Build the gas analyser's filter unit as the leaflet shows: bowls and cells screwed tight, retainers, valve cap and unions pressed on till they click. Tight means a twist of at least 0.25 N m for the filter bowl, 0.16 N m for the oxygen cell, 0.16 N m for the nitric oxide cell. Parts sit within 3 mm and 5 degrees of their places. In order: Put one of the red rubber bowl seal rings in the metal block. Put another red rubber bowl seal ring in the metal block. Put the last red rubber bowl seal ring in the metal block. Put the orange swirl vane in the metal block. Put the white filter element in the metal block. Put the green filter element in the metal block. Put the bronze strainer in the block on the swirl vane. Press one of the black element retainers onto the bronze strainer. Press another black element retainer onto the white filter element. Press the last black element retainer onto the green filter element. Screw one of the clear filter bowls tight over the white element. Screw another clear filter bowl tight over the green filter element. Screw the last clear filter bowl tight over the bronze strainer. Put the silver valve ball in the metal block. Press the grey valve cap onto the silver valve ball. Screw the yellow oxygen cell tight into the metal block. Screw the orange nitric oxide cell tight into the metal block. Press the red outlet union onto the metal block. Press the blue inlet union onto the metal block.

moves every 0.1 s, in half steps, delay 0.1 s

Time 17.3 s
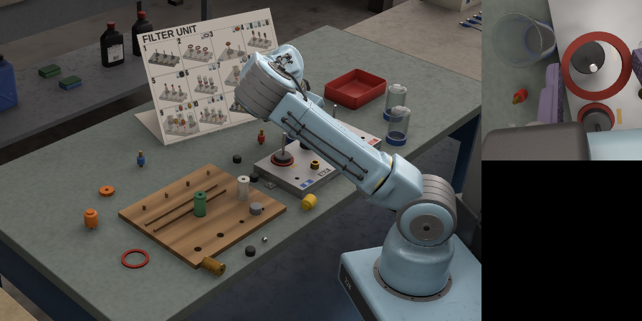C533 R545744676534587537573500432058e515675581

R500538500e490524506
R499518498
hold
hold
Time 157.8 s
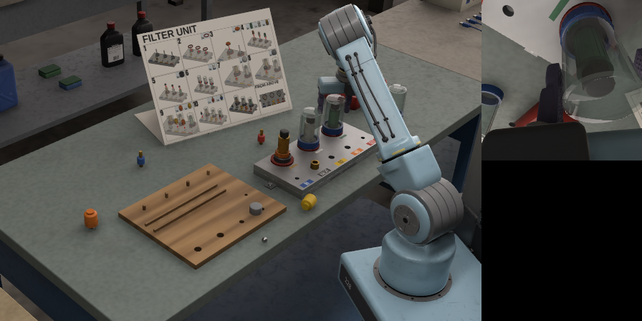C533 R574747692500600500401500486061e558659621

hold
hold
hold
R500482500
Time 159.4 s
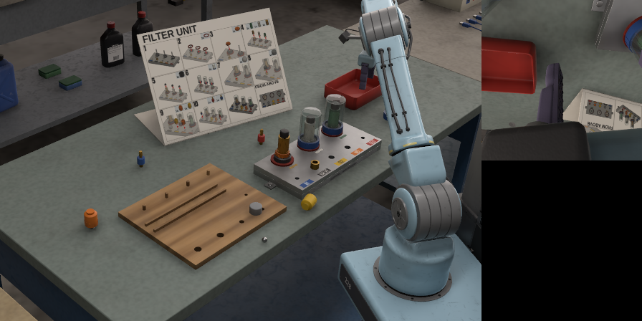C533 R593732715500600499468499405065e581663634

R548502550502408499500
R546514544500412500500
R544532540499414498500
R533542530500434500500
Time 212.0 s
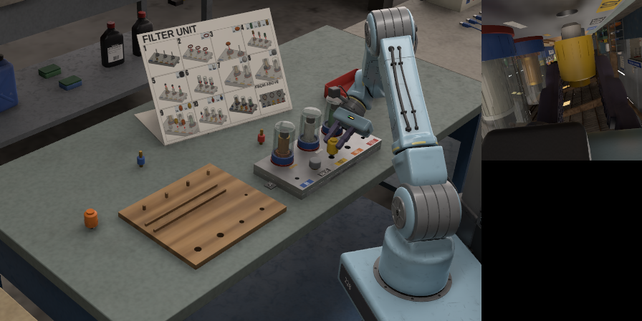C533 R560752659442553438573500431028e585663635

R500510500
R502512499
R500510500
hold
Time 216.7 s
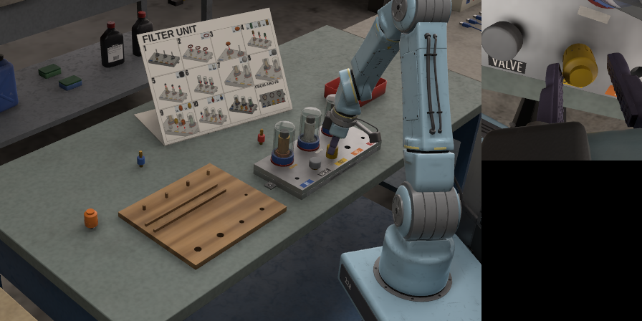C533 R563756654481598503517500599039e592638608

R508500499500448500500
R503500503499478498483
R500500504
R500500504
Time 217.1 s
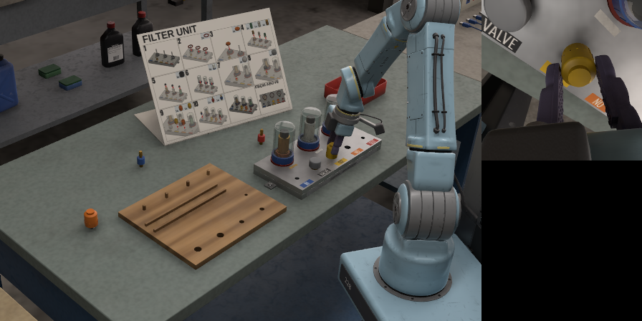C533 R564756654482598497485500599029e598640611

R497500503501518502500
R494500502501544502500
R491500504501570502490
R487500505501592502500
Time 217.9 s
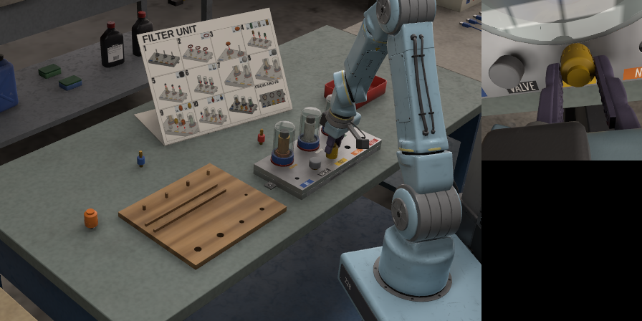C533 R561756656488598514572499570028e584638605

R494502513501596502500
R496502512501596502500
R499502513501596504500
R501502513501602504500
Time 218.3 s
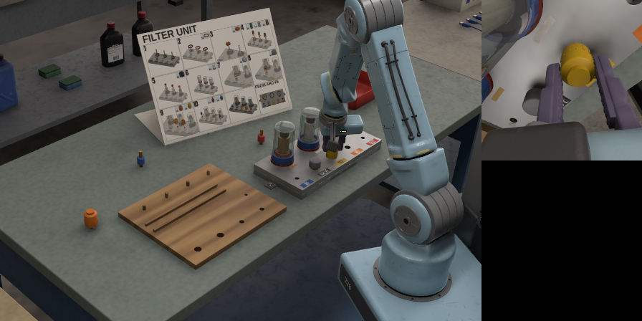C533 R561756658500598519600499506028e568639600

R503502512501598502500
R504502509501582502500
R503502507501562502500
R501502504501532502500
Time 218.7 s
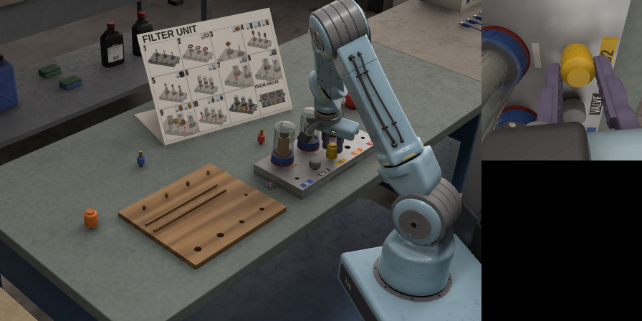C533 R561756660512598515583499444028e551646596

hold
hold
R498502501501500502514
R496500501501500502511
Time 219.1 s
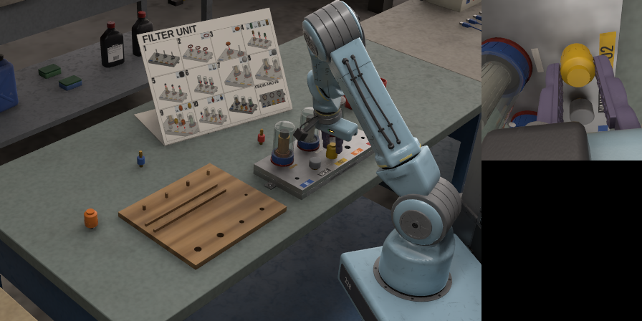C533 R562756660513598514578499437028e547647596

R497498503501498502500
R497498503501492502500
R496500500500472500500
R495500493500448500500
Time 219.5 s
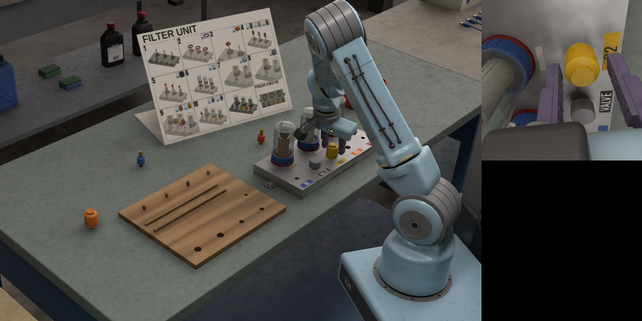C533 R561756661511598515581500441039e548647596

R496498489500424500500
R495498487502408499500
R497498486502402499500
R499498486500402500500
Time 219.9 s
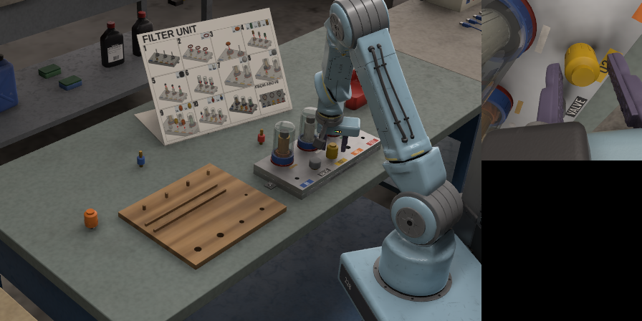C533 R560756658501598519600499496039e560641598

R504498488500406500500
R506500487500408500500
R508500488500406500500
R509500490500404500500
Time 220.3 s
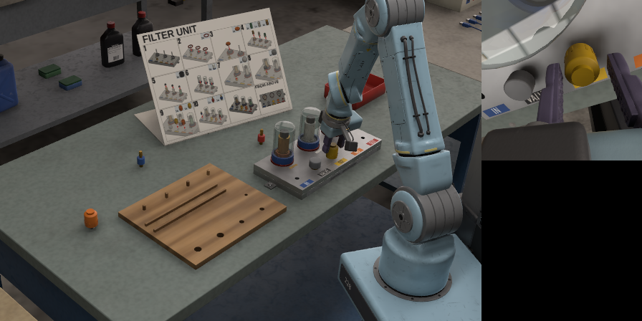C533 R560756655488598515578500563039e578638603

R512500491500402500500
R512500493500402500500
R514500497500410500500
R513500499500424500496
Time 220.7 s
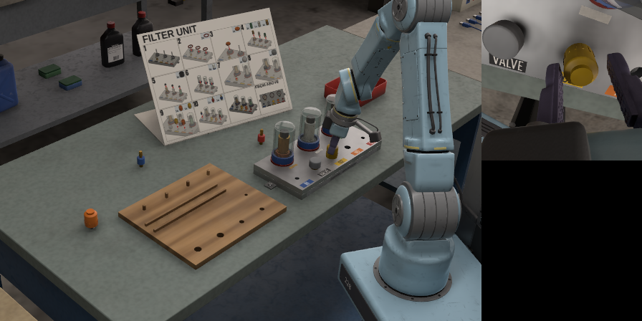C533 R563756654481598503515500599039e593638608

R507500501500450500500
R503500503500478500483
R500500504
hold
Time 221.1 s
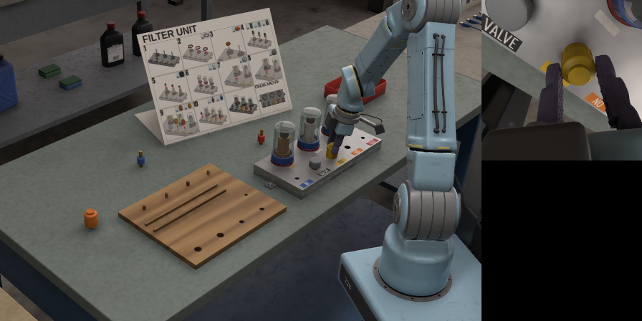C533 R564756654481598497484500599029e598640611

R497500503500518500500
R494500502500546500500
R491500504500572500490
R490500506500590500500
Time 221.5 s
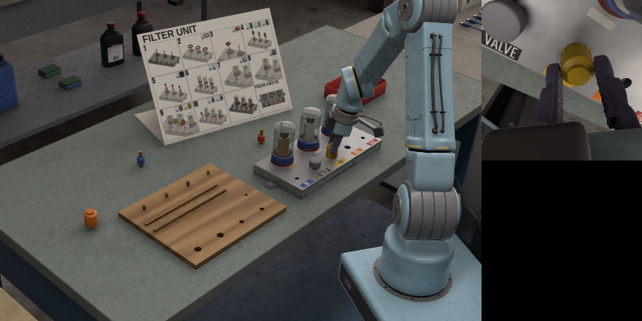C533 R563756654481598501507500600028e596639610

R488500509501598502500
R488500509501602502500
R491500510501602502500
R494500511499600503500
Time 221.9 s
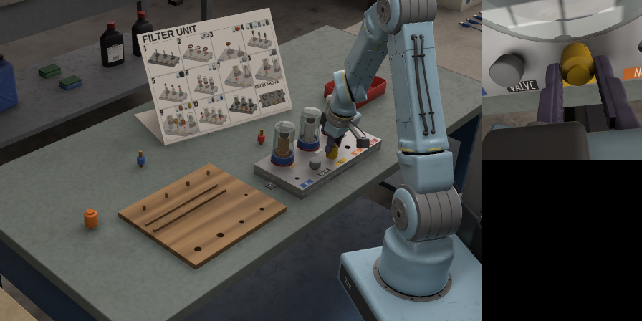C533 R561756656488598514572499569028e584637605

R496502512499598503500
R498502512501598502500
R501502513501600504500
R503502512500600504500
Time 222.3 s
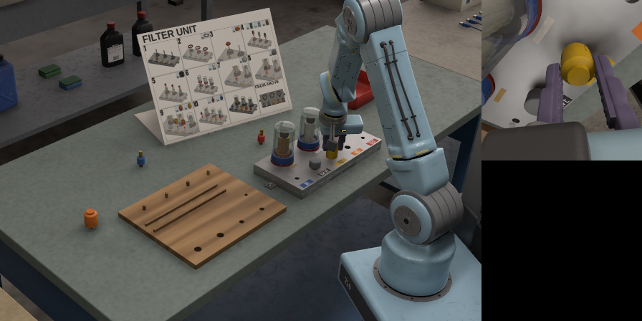C533 R561756658501598519600499503028e567639599

R504502511499594503500
R506502509501582502500
R505502507501560502500
R501502504501530502500
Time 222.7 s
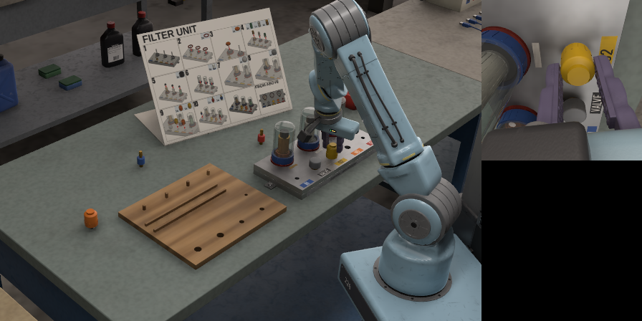C533 R561755660512598515582499442028e551645596

hold
R500502500
hold
R500502500501500502515
R498500501501500502511
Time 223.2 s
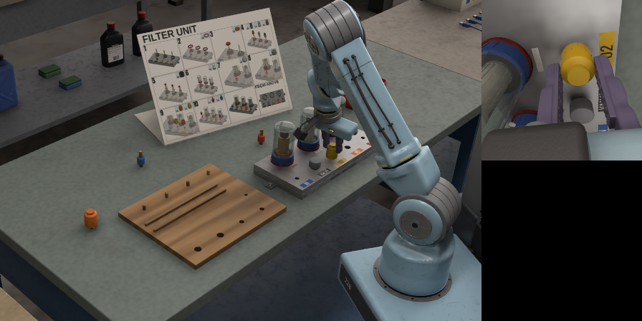C533 R562755660513598514577499437028e548647596

hold
R496498501501496502500
R494498502500484500500
R495500498502462499500
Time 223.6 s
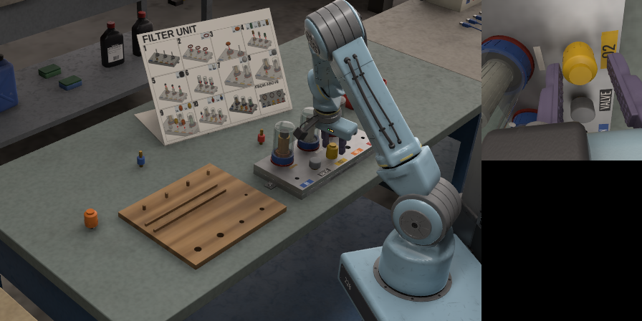C533 R561755661511598515579500439039e548647596

R495500493502438499500
R496498489500416500500
R495498487500404500500
R499498486500402500500
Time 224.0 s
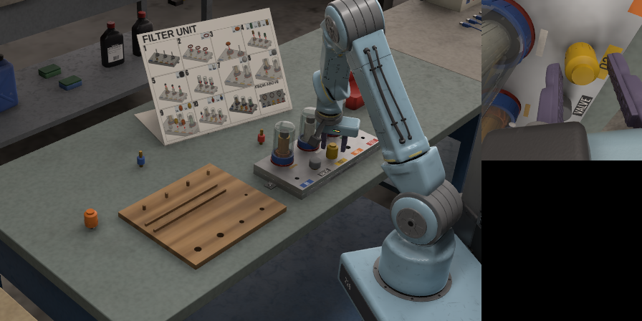C533 R560755659503598519599500486039e558642597

R500500485500404500500
R504500488502406499500
R506498489502408499500
R506498489500408500500
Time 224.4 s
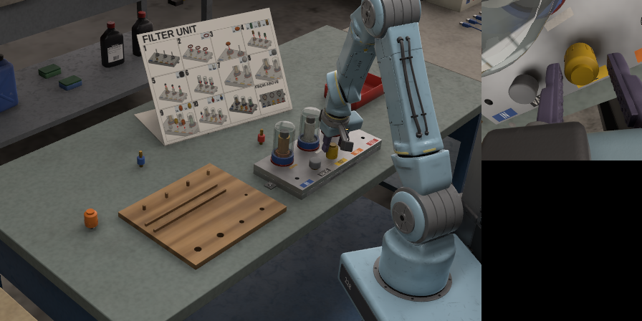C533 R560756656490598516584500555039e576638602

R509500490500406500500
R512500493499402498500
R515500494499400498500
R514500497500416500500
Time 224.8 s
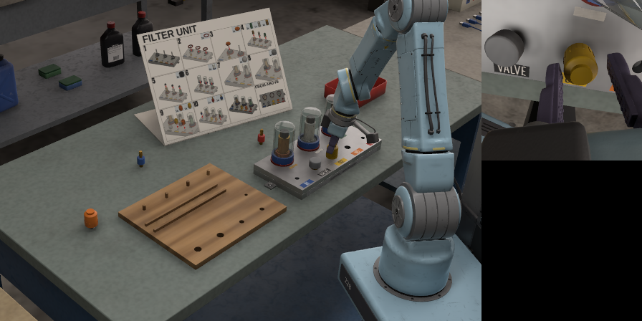C533 R562755654482598505526500597039e590638607

R511502500500432500496
R505500502500460500500
R501500504498488501482
R500500504
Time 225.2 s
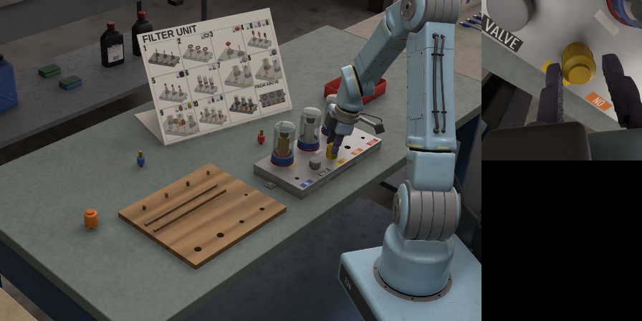C533 R564755654481598497484500599033e598640611

R500502504500506500500
R497502503500528500500
R493502503500556500500
R491502504501580502490
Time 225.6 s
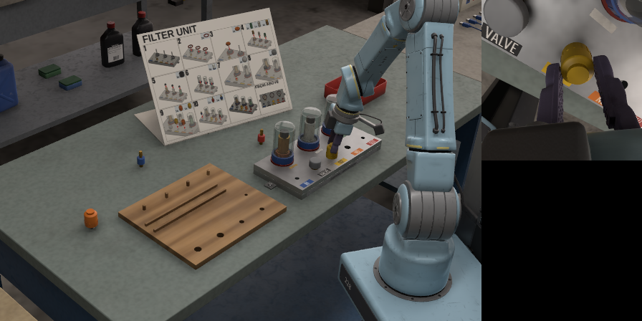C533 R564755654481598499498500600027e597639611

R490502506501596502500
R490502508500602500500
R491502510500602500500
R493502509501602502500
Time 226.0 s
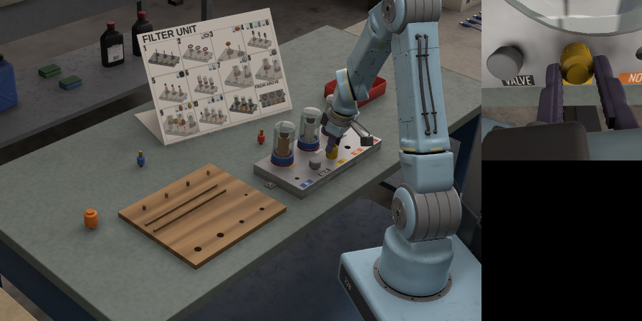C533 R562755655486598512563500577027e587637606

R494502511501600502500
R496502512499598503500
R498502512499596503500
R500502511499600503500
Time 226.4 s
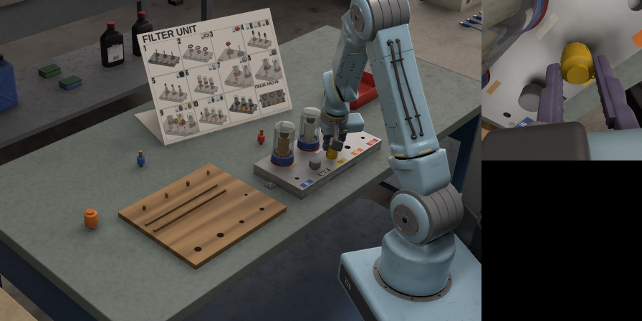C533 R561755658498598519599499515027e571638600

R503504512499600503500
R504504509501590502500
R505504507501576502515
R501504504501548502511
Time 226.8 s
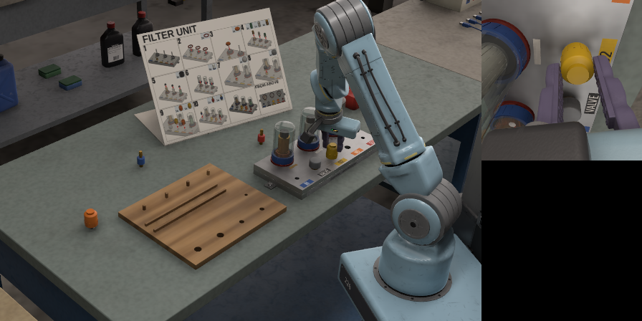C533 R561755660511598516586499449028e553644596

R501502504501520502500
R499500503501504502500
R496500501500494500500
R496498500500476500500
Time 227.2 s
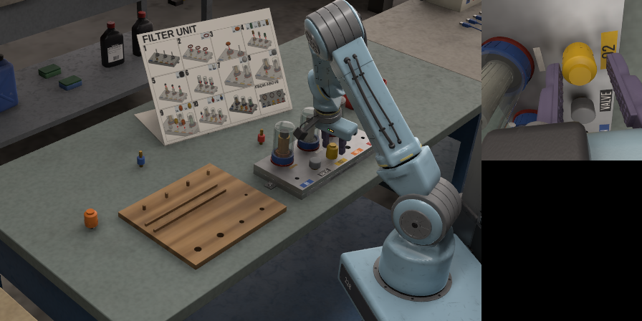C533 R561756661512598515578500437038e548647596

R494498496500452500500
R494500491500428500500
R493500488502408499500
R497498486502402499500
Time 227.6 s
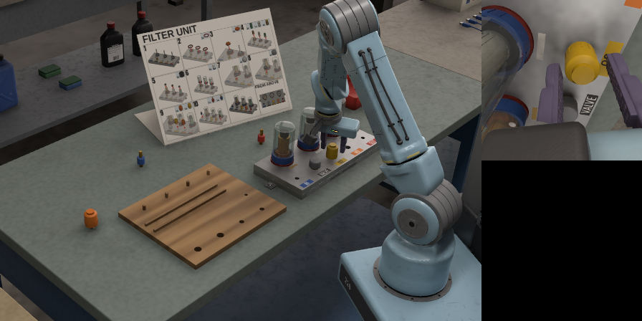C533 R560756659505598518597500474038e556643597

R499498486500402500500
R501498487500404500500
R506498487502408499500
R508500488500408500500
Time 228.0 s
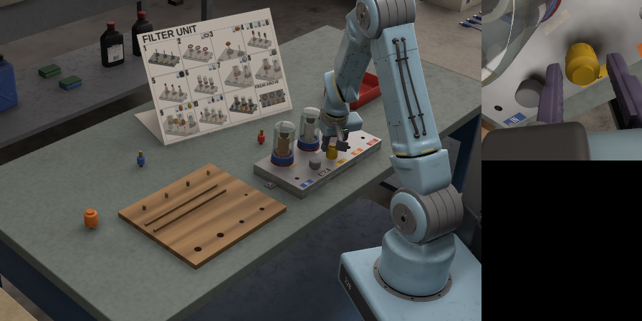C533 R560755656492598517589500546038e573638601

R509500490500406500500
R512500491500402500500
R512500493500402500500
R514500497500408500500
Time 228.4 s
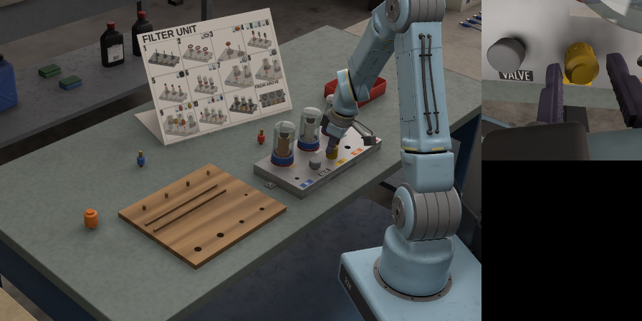C533 R562755654482598507537500593038e589637606

R513500499499420498500
R509500501500444500496
R503500503500472500500
R501500504500492500485
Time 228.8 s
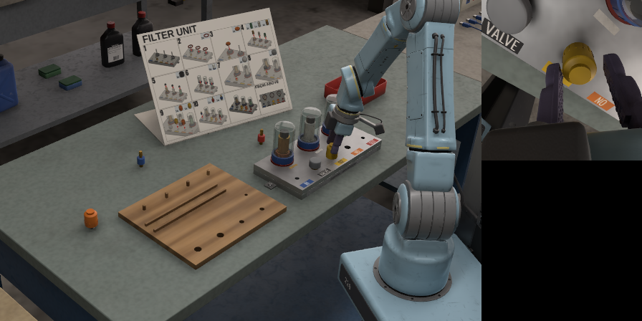C533 R564755654481598497486500599034e598640611

R497502503500500500500
R497502503500514500500
R494502502500540500500
R491502504501566502500
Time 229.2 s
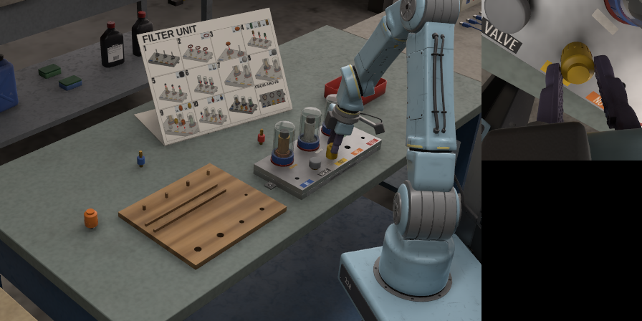C533 R564755654481598498492500600028e597640611

R489502504501588502490
R488502507501600502500
R488500509501602502500
R491502510501602502500
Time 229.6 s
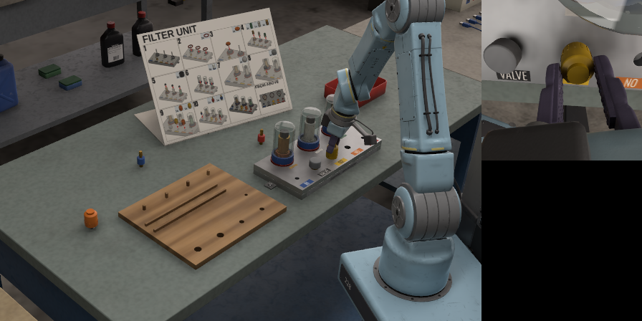C533 R562755655484598510554500584028e589638607

R494502511499600503500
R496502510499600503500
R498502512499598503500
R500502511499600503500
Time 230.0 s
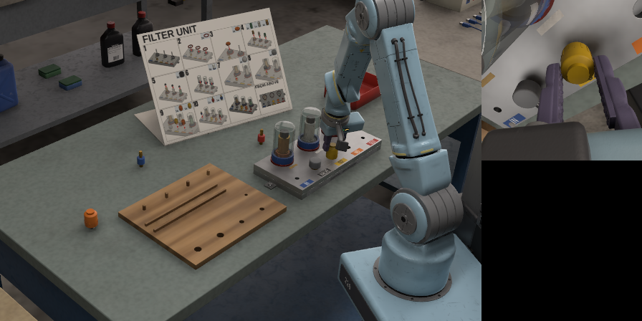C533 R561755657496598518597499525028e573638601

R503502512499600503500
R504502511501600502500
R506504509501586502500
R504502505501566502500
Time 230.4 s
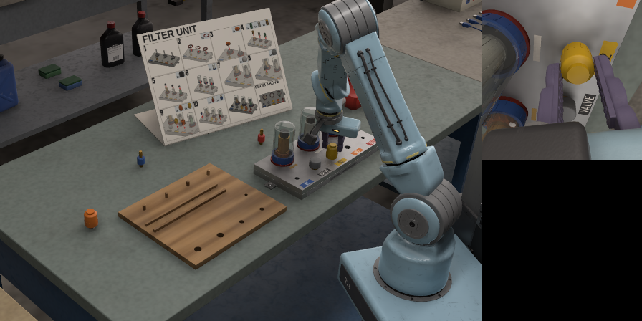C533 R561755660510598517590499456028e555643596

R503502503501536502500
hold
hold
R498500501501502502515
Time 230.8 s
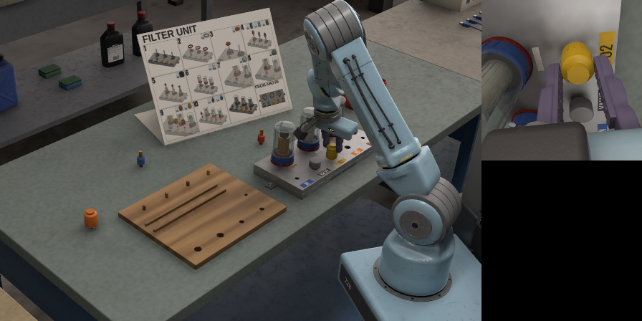C533 R562755660513598514578499437028e548647596

R498500501501500502511
R496498501
R496498501501492502500
R494498500501472502500
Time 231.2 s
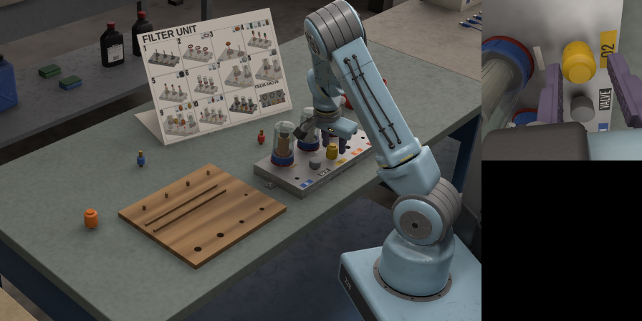C533 R561755661512598515578500438039e548647596

R494500496502448499500
R494500490502424499500
R495500487500408500500
R499498486500402500500
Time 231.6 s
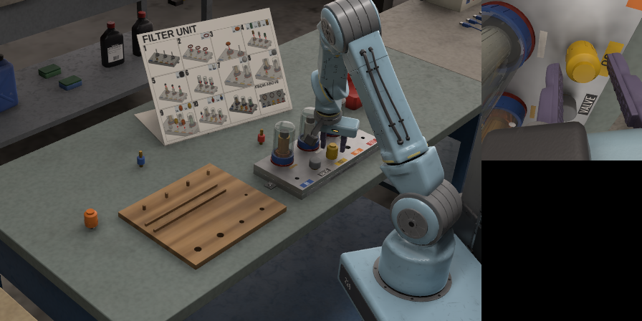C533 R560755659504598519598500478039e556643597

R499498486502402499500
R501498487502404499500
R506498489500406500500
R508500488500408500500
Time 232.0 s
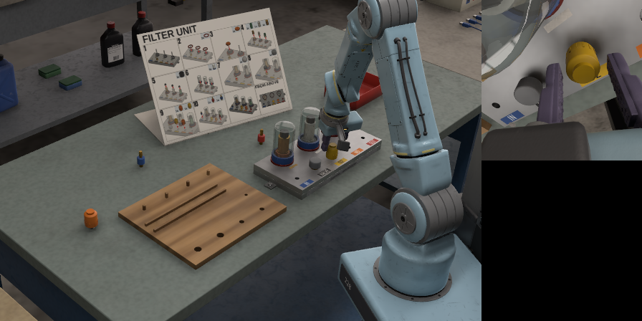C533 R560755656491598517587500549039e574638601

R511500489500406500500
R512500491499402498500
R513500495499400498500
R513500495500410500500
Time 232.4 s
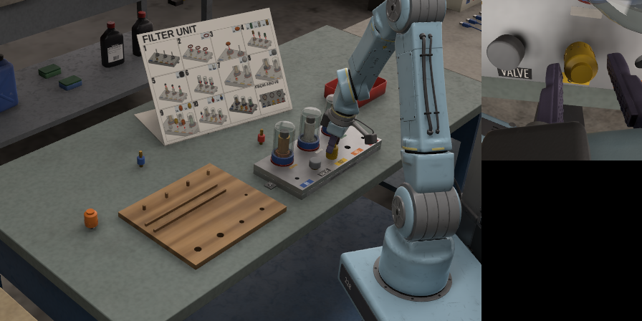C533 R562755654483598506533500594039e589637606

R512500497500422500496
R507500501500448500500
R501500504500480500484
R501500504500496500500
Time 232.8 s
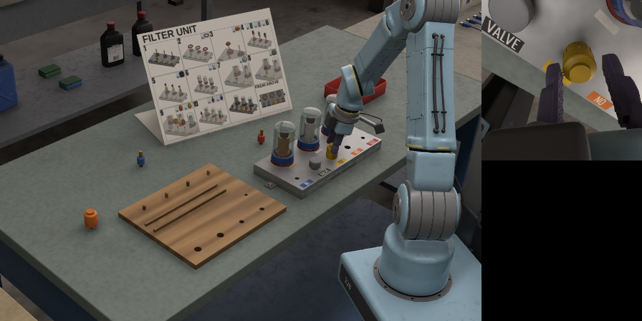C533 R564755654481598497485500599033e597639610

R500500504
R497500503500518500500
R494502502500544500500
R491502504501572502490
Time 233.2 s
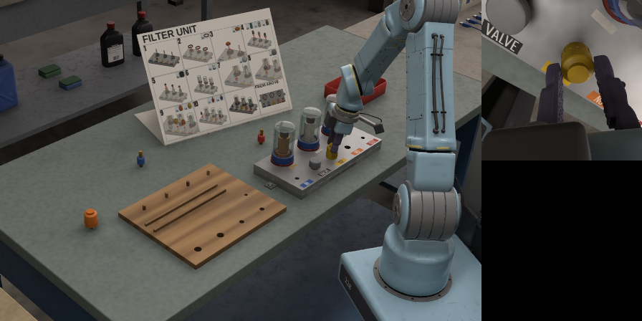C533 R564755654481598499494500600028e597639610

R489500504501590502500
R490500506501600502500
R490500508499602503500
R493500509499600503500
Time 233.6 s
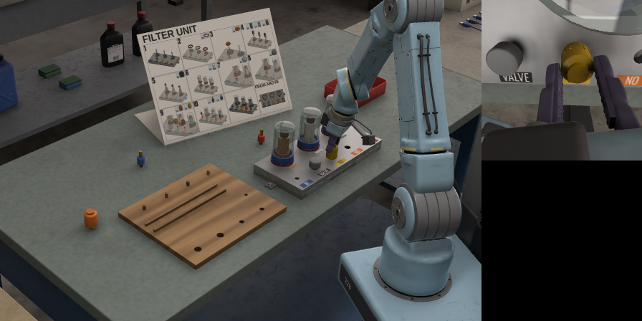C533 R562755655485598511558500582028e588637606

R494502511499598503500
R496502510499596503500
R497502510499598503500
R500502511499598503500
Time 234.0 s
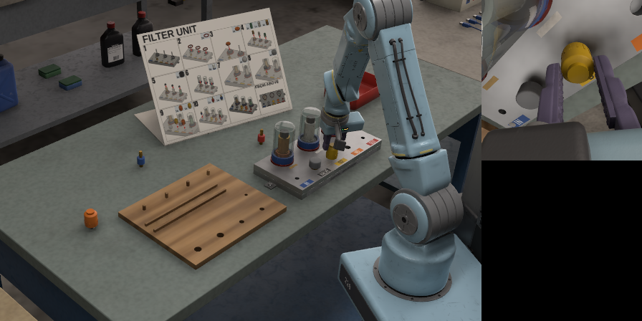C533 R561755658497598519598499521028e572638600

R502502510499600503500
R504502509499594503500
R505502507500580504500
R501502504501558504514
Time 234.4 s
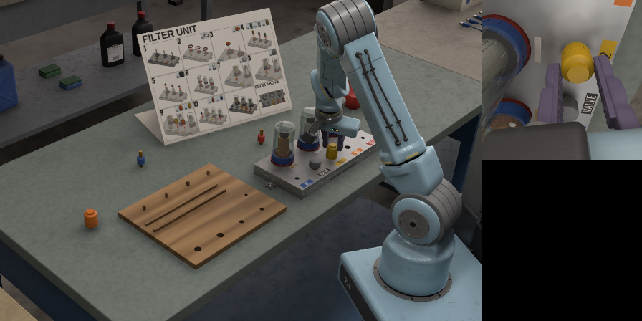C533 R561755660510598516588499453028e554643596

R501502502501528502511
R498504501
R497502503501498502500
R494500500501484502500
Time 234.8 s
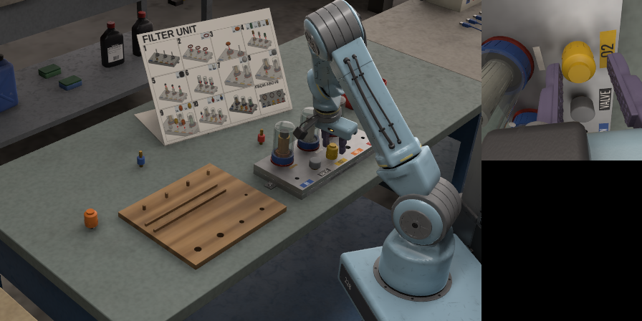C533 R561755661513598515577500437039e548647595

R495498498500462500500
R495500493500438500500
R493500488500416500500
R495498487500404500500
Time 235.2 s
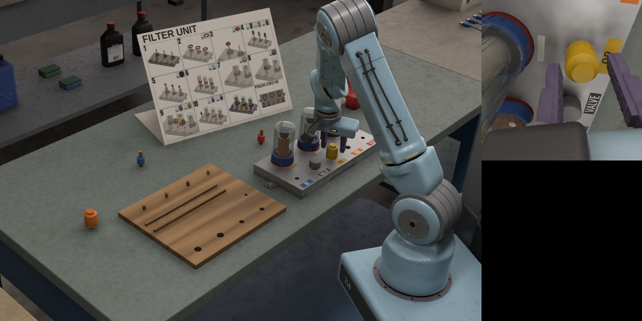C533 R560755660506598518595500468039e554644596

R499498486502402499500
R501498487502404499500
R504498488500406500500
R506500487500408500500
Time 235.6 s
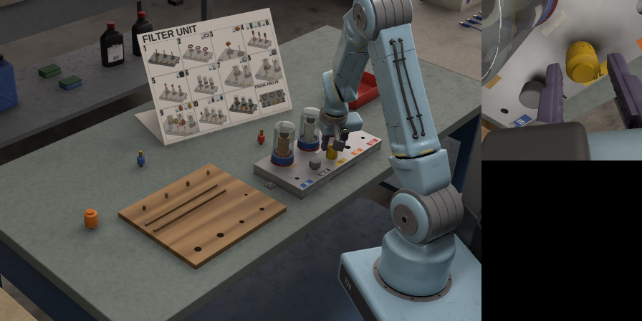C533 R560755657493598518592500539039e572638600

R508500488500406500500
R511500489500404500500
R512500493499402498500
R513500495499402498500
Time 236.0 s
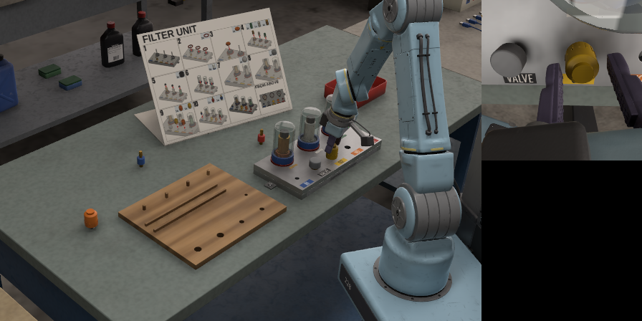C533 R562755654483598508544500590039e587637605

R512500497500414500500
R511500500500434500496
R507500501500460500500
R501500504500488500482
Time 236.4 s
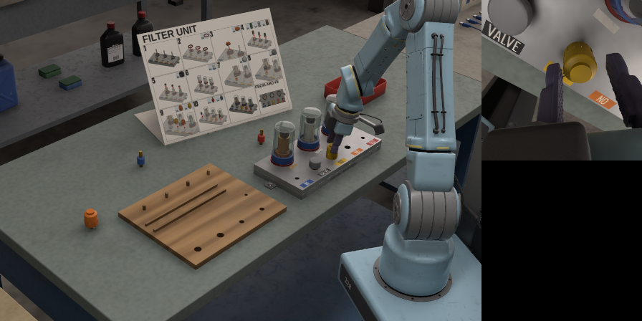C533 R564755654481598498487500599035e597639610

R500500504
R499502503500506500500
R496502501501528502500
R493502503501554502500
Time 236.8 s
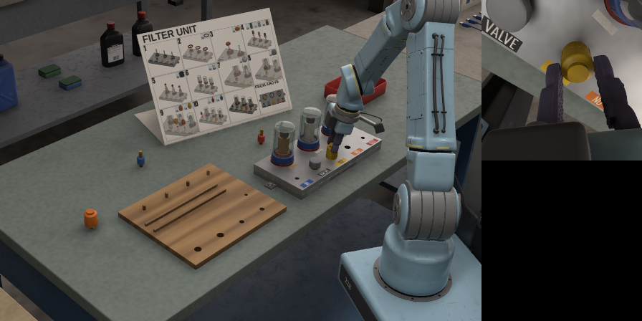C533 R564755654481598498489500599028e597639611

R491502504500578500490
R489500504500596500500
R488500507501602502500
R490500508499604503500
